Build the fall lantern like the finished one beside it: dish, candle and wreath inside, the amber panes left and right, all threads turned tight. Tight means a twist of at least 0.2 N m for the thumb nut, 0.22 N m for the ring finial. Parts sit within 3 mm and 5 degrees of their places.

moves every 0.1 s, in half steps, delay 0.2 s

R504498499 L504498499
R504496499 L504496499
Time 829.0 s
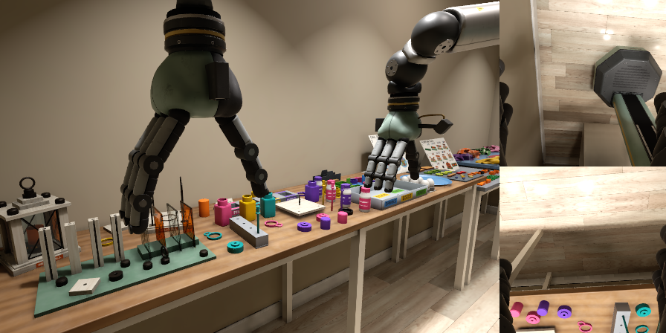C512 R583542404501600501418501443126t500425645i523574647m500574647r477574647e658462387 L490526324500600501582500557126t500576645i523426647m500426647r477426647e531458261

R502490499e496494501 L504490499e500492506
R502482499e496484501 L504480499e497482505
R504474499e496474501 L504472499e497474505
R504466499e496468501 L504464499e497466505
R504458499e496462501 L504456499e500460506
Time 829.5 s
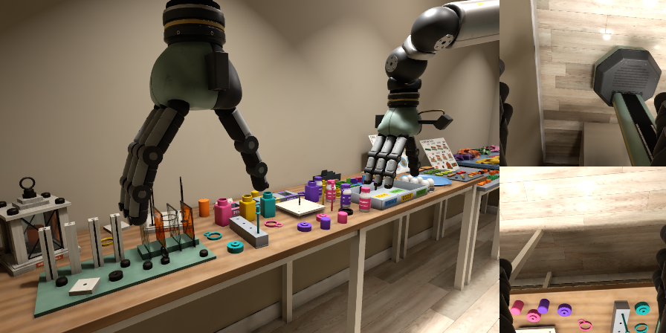C512 R583538404501600501418501443126t500425645i523574647m500574647r477574647e658458386 L490522324500600501582500557126t500576645i523426647m500426647r477426647e531454261

R504450499e496458499 L504450499e503456510
R504446499e497456495 L504448499e505454511
R502450499e495456495 L502448499e504456509
R502456499e496460499 L502454499e500458506
R504458499e497462503 L502458499e497460505
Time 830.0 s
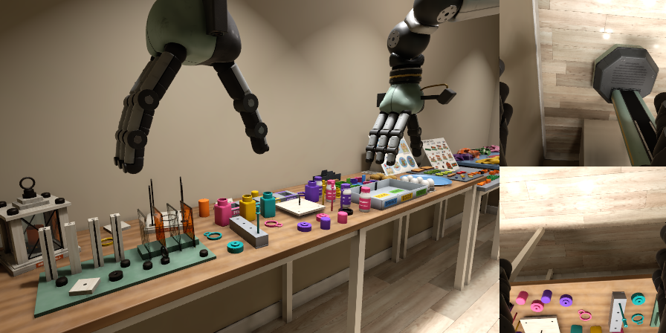C512 R583526404501600501418501443126t500425645i523574647m500574647r477574647e658446386 L490509324500600501582500557126t500576645i523426647m500426647r477426647e532442262

R504458499e497460503 L504458499e497458505
R504458499e496458501 L504456499e499458504
R504456499e496458499 L504454499e500458506
R504456499e496460501 L504456499e498458507
R504456499e496460501 L504456499e500458506
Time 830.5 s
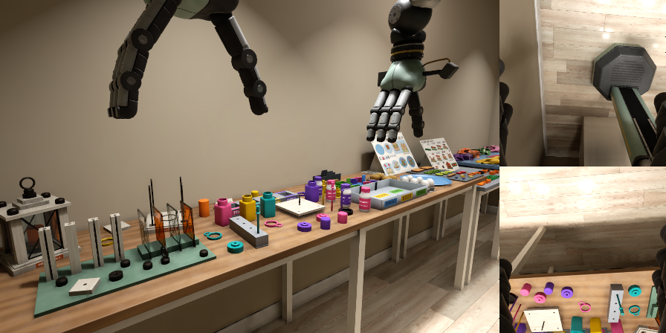C512 R583514404501600501418501443126t500425645i523574647m500574647r477574647e658435386 L490498324500600501582500557126t500576645i523426647m500426647r477426647e532431262

R504458499e496460501 L504458499e497460505
R504456499e496460499 L504454499e500458506
R504458499e496460501 L504456499e500460506
R502458499e496460501 L504458499e497460505
R504458499e496462501 L504458499e497460505
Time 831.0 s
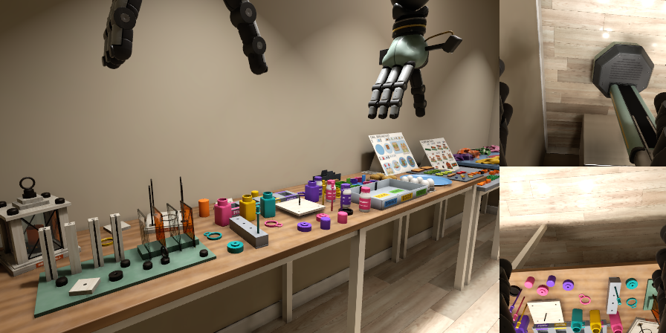C512 R583503404501600501418501443126t500425645i523574647m500574647r477574647e658423386 L490486324500600501582500557126t500576645i523426647m500426647r477426647e532419262

R504456499e496460499 L504454499e500458508
R504458499e496460501 L504456499e500458506
R504458499e496460501 L504458501e497458505
R504456499e496458501 L504454499e498458507
R504456499e496460501 L504456499e500458506
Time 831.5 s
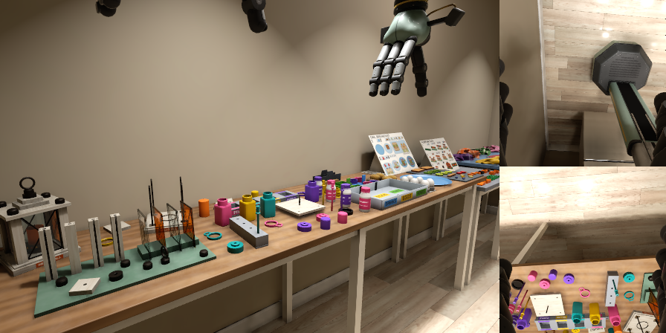C512 R583491404501600501418501443126t500425645i523574647m500574647r477574647e658412386 L490475324500600501582500557126t500576645i523426647m500426647r477426647e532408261

R504456499e496460501 L504456499e500458506
R504458499e496460501 L504458499e498460507
R504458499e496460501 L504456499e498460507
R504456499e496460501 L504456499e500458506
R504458499e496460501 L504458499e500458506
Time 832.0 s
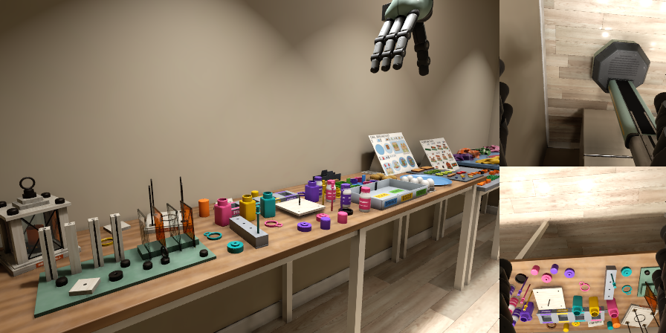C512 R583480404501600501418501443126t500425645i523574647m500574647r477574647e658401386 L490464324500600501582500557126t500576645i523426647m500426647r477426647e532397261

R504462499e497460503 L504460499e495460505
R504470499e496464507 L504468499e490464501
R504478499e495476505 L504478499e492474502
R504486499e496488501 L504486499e497488505
hold
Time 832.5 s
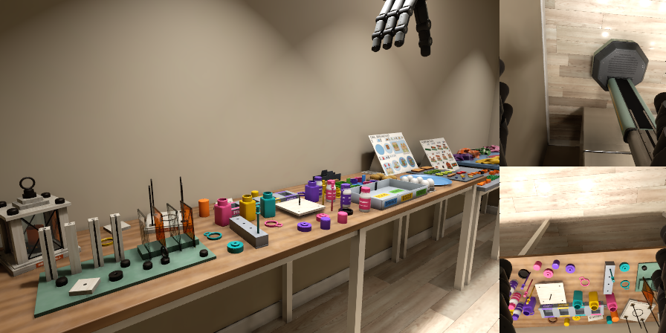C512 R583471404501600501418501443126t500425645i523574647m500574647r477574647e658391387 L490455324500600501582500557126t500576645i523426647m500426647r477426647e531387261

hold
L506496500
hold
R504498499
hold
L503498495500498500500
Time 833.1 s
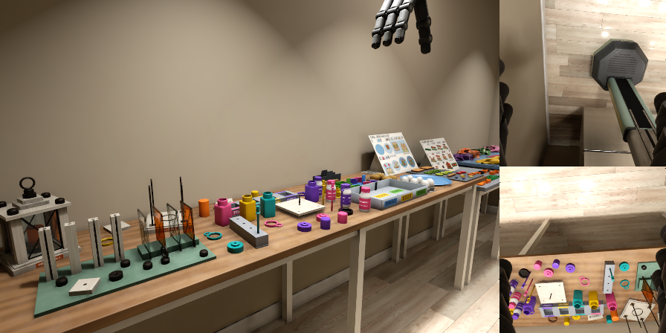C512 R583471404501600501418501443126t500425645i523574647m500574647r477574647e658390387 L490454325500600501582500557126t500576645i523426647m500426647r477426647e531386261

L499496490500496500500
L496496485502492501500
L494496477504488501500
L492496469504484501500e501502479
L488496464504478499500e502502477
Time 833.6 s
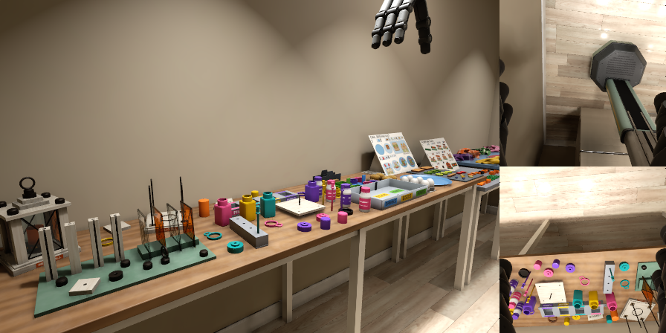C512 R583471405501600501418501443126t500425645i523574647m500574647r477574647e658390387 L488454322500600502579499562126t500576645i523426647m500426647r477426647e530387257

L487498458506474498500e498506469
L486500454506472498500e496512462
L484504448506470498500e497514457
L485508444507468496500e496516453
L487512443507466496500e495522450
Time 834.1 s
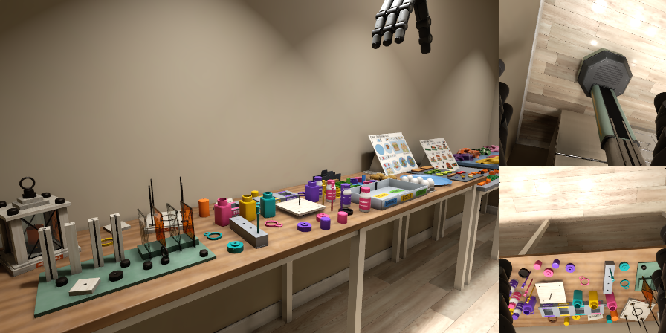C512 R583471404501600501418501443126t500425645i523574647m500574647r477574647e658390387 L484455310500600508562494578126t500576645i523426647m500426647r477426647e530390246

L489518443509462494500e494528446
L494524444510460491500e494532446
L496530445510460489500e494538444
L499538449509460487500e490544447
L502546454508460483500e488550447
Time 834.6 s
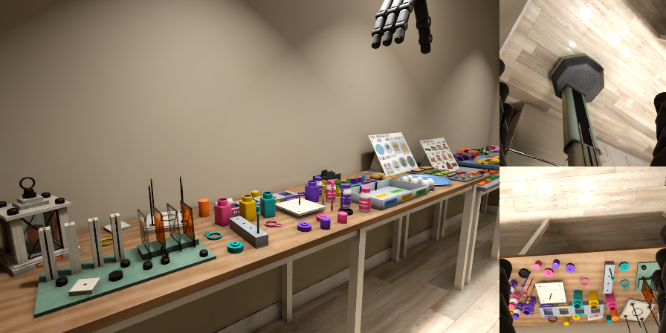C512 R583471404501600501418501443126t500425645i523574647m500574647r477574647e658390387 L480461295504598517530482594126t500576645i523426647m500426647r477426647e529398229

L509552463508460481500e487556450
L514556474507460480500e485562452
L518562483509462477500e483568457
L523564494507464478500
L528566505506464474500
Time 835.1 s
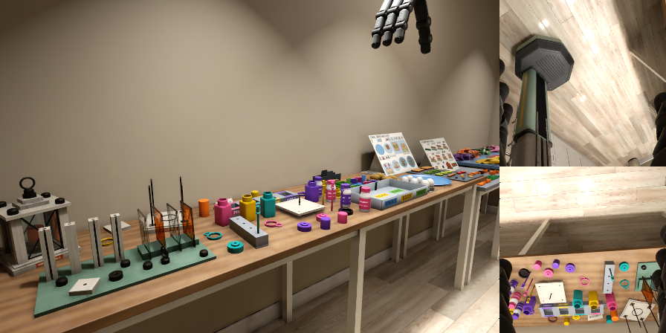C512 R583471404501600501418501443126t500425645i523574647m500574647r477574647e658390387 L482476287513595529490472596126t500576645i523426647m500426647r477426647e526415215

L529564517503464472500e475574482
L531564525501460471500e472578489
L531560533498460469500e470578497
L535556540495460466500e469570508
L537554548493462465500e467570515
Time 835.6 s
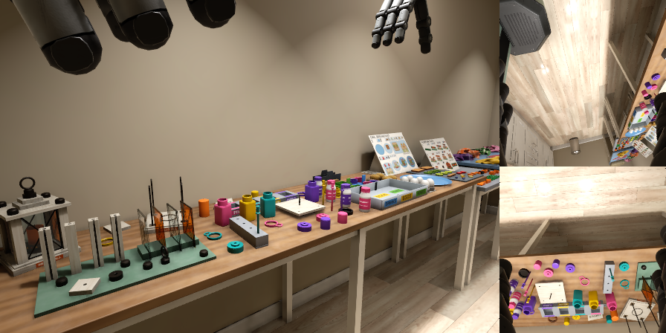C512 R583471404501600501418501443126t500425645i523574647m500574647r477574647e658390387 L489494292526589538450478584126t500576645i523426647m500426647r477426647e520435210

L541548553489464468500e465564526
L545540561488468468500e463560532
L548536566484470471500e461552541
L550528565481472474500e463540547
L550522565479474476500
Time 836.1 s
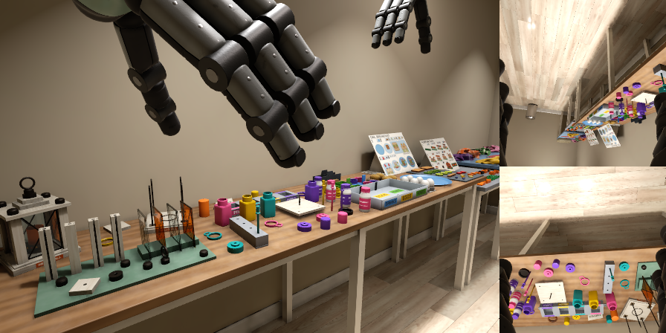C512 R583471404501600501418501443126t500425645i523574647m500574647r477574647e658390387 L500507308540582540423506564126t500576645i523426647m500426647r477426647e511451217

L552518563478474479500
Re494502500 L551514559475476484500e468516560
L550510555474476486500e470502559
L548504558471474491500e468494568
L547502554469474494500e473486571
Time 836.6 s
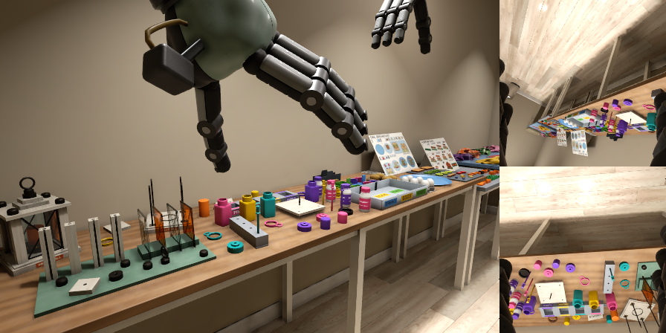C512 R583471404501600501418501443126t500425645i523574647m500574647r477574647e658390387 L512512324547582533415532542126t500576645i523426647m500426647r477426647e503457230

L538500542470476497500e478480566
L531498533472476503500e483472560
L525496526473476507500e486466557
L520494522475474508500e491462554
L515494517478474510500e496458549
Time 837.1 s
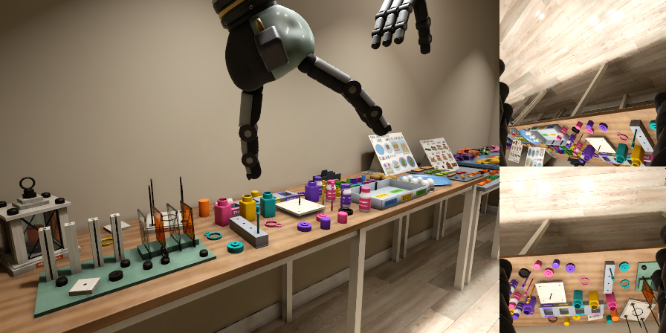C512 R583471405501600501418501443126t500425645i523574647m500574647r477574647e658390387 L521512335541589520409539511126t500576645i523426647m500426647r477426647e498450247

L509494512478474512500e497458544
L504492509479474514500e501452543
L502490506481474515500e504452538
L497488503484474517500e506454531
L492488500486474516500e507458527
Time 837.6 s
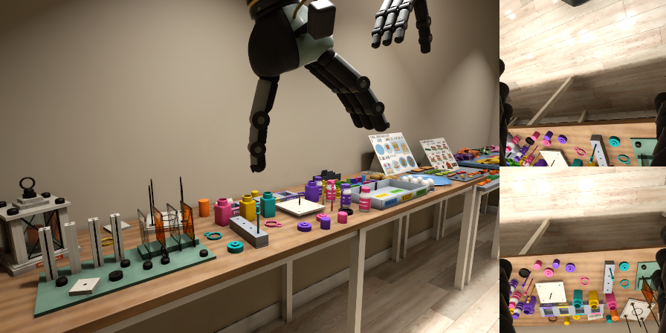C512 R583471404501600501418501443126t500425645i523574647m500574647r477574647e658390387 L522511338527596509406528480126t500576645i523426647m500426647r477426647e498438258

L491488496488476516500e510458524
L489488497489476515500e512458522
L489488497491478515500e511462518
L488488495493480514500e510466516
L488488495495482514500e512468513
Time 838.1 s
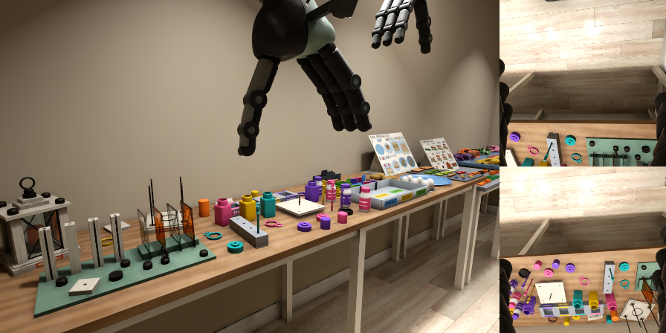C512 R583471404501600501418501443126t500425645i523574647m500574647r477574647e658390387 L518508338511599503411512457126t500576645i523426647m500426647r477426647e500427263

L490488494497484511500e511474512
L493490496496488509500e509480512
L495492495498490507500e507484511
L497492497497492505500e504488509
L499494498499496504500e502492508
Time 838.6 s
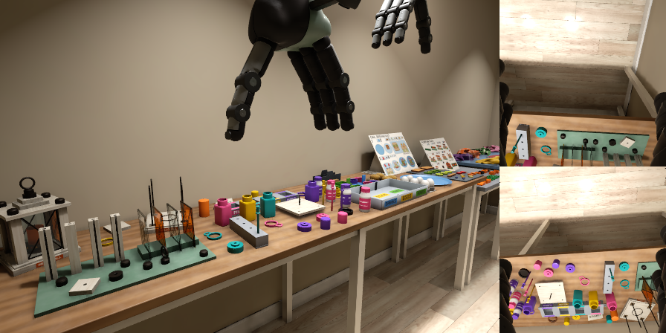C512 R583471404501600501418501443126t500425645i523574647m500574647r477574647e658390387 L514506336502600501417502444126t500576645i523426647m500426647r477426647e503421264

Le502496506
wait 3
L504498499
hold
L506498498
L508496498
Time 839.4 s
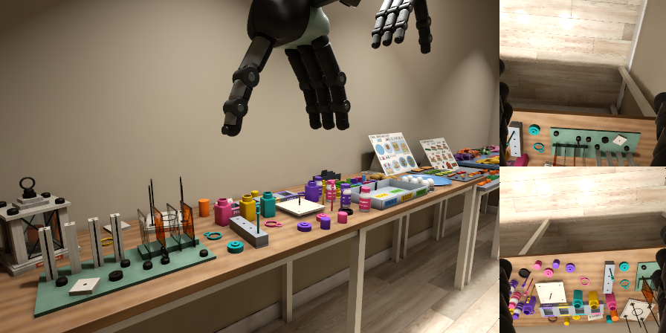C512 R583471404501600501418501443126t500425645i523574647m500574647r477574647e658390387 L513506336500600500418500443126t500576645i523426647m500426647r477426647e503420265

hold
hold
R508502500500498500500
R523518510500488500500t500503500i500496500m500496500r500496500
R543536522501474502500t500507500i500493500m500493500r500493500
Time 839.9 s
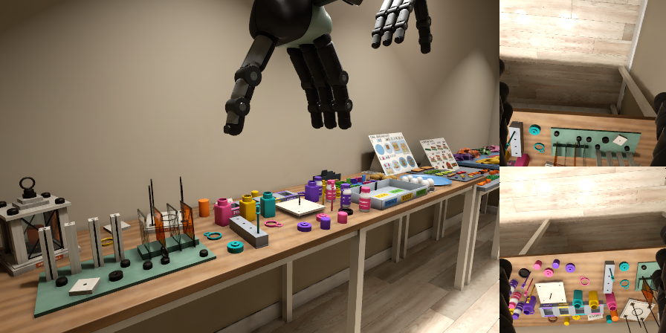C512 R583471404501600501418501443126t500425645i523574647m500574647r477574647e658390387 L514505336500600500418500443126t500576645i523426647m500426647r477426647e503420265

R567556534501462502500t500510500i500490500m500490500r500490500
R581570543500454500500t500511500i500490500m500490500r500490500
R588578545500448500500t500509500i500495500m500495500r500495500e564538547
R586578544501448502500i500496500m500496500r500496500e566552553
R588580545500448500500t500499499i500497499m500497499r500497499e567556551
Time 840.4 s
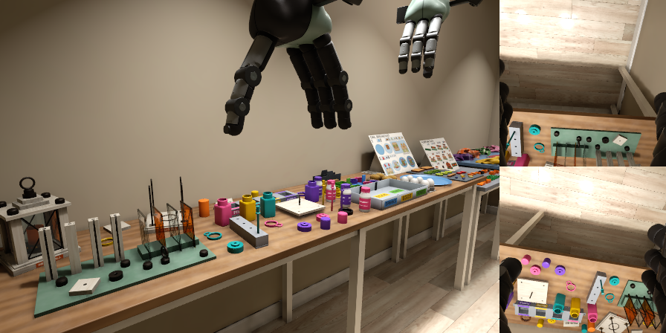C512 R600486414500600501444501417107t500437646i523561647m500561647r477561647e673396396 L514505336500600500418500443126t500576645i523426647m500426647r477426647e503420265

R586578546500446500500t500499499e565560545
R586576544500446500500t500501500i500498500m500498500r500498500e563560537
R586578544500448500500t500501500i500499500m500499500r500499500e562564533
R586578546502446499500t500508501i500496501m500496501r500496501e563566529
R586578544502446501500t500502500i500499500m500499500r500499500e566574524
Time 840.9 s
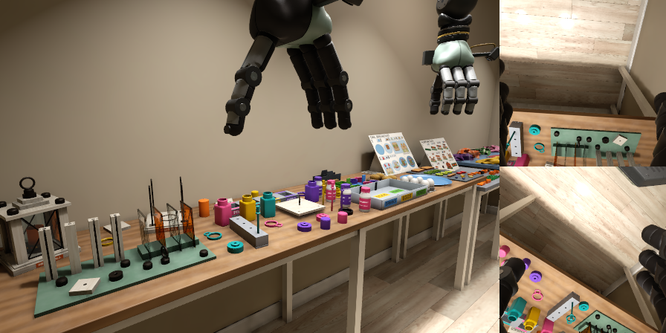C512 R622508426500600500490500400103t500438645i523558647m500558647r477558647e692412408 L514505336500600500418500443126t500576645i523426647m500426647r477426647e503420265

R586578544502448501500i500501500m500501500r500501500e562572517
R586578546500446500500i500502500m500502500r500502500e554568511
R584576544502446499500e553572507
R583578542502446499500e550568501
R583576542502448499500e547562496
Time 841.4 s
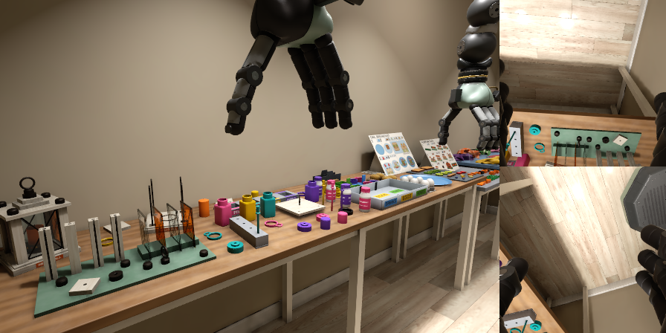C512 R645530439499600500539500408100t500440645i523558647m500558647r477558647e710432412 L514505336500600500418500443126t500576645i523426647m500426647r477426647e503420265

R579570541502450499500e536560497
R562556533502460499500e526548497
R547542523502470499500e516536498
R523520510501484502500
hold
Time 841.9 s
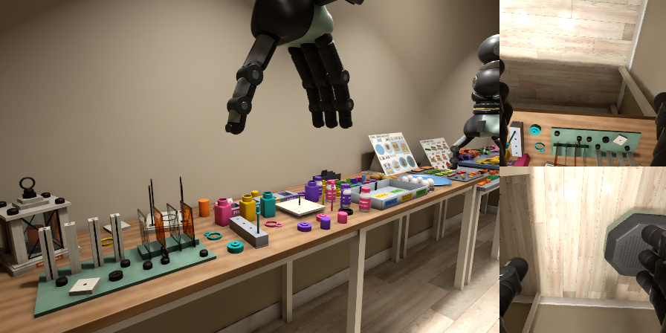C512 R664547449500600500572500431101t500440645i523558647m500558647r477558647e720446410 L514505336500600500418500443126t500576645i523426647m500426647r477426647e503420265

R499496496502500499500
R499498496
hold
hold
hold
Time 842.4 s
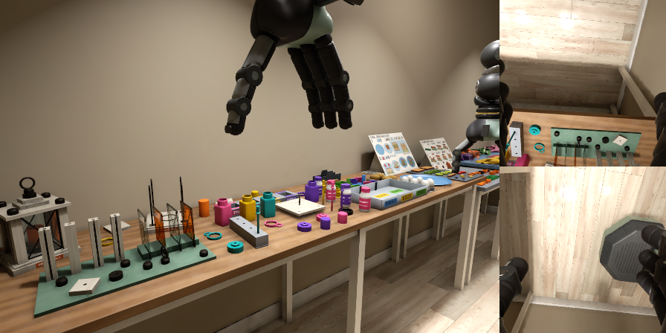C512 R665548450500600500574500432101t500440645i523558647m500558647r477558647e721447410 L514505336500600500418500443126t500576645i523426647m500426647r477426647e503420265

R501496496
hold
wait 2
B501500500
B505500499
B510501498
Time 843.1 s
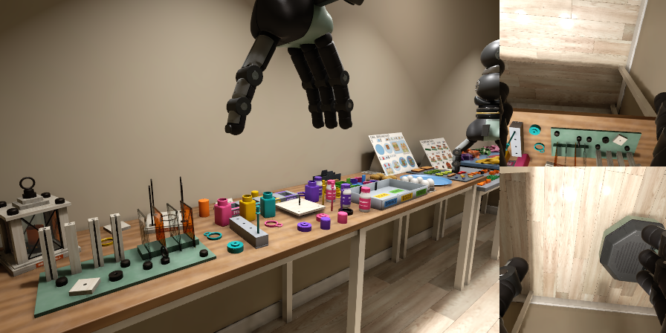C512 R665548450500600500573500432101t500440645i523558647m500558647r477558647e721447410 L514505336500600500418500443126t500576645i523426647m500426647r477426647e503420265

B516501497
B522501497
B528501496
B532502495
B536502493
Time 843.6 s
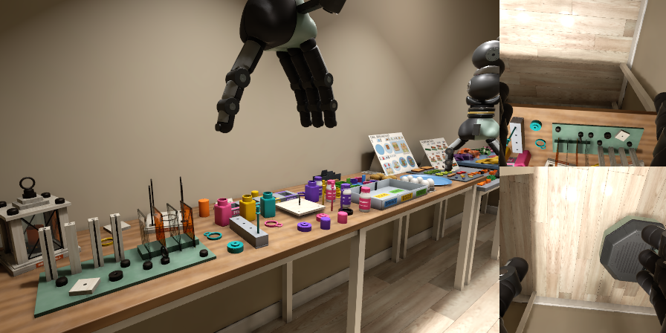C512 R661548457500600500573500431101t500440645i523558647m500558647r477558647e716447417 L509505345500600500417500444126t500576645i523426647m500426647r477426647e497420274

B540502493
B544502492
B548503492
R499498498 B550503491
B552503491
